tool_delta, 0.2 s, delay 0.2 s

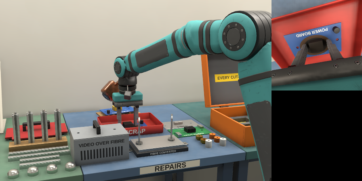R -32 428 1278, 0 100 0, -96 0 -27, 53. Camera 454, 0 23 97, 100 0 0

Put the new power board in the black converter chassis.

R501499488500500500501
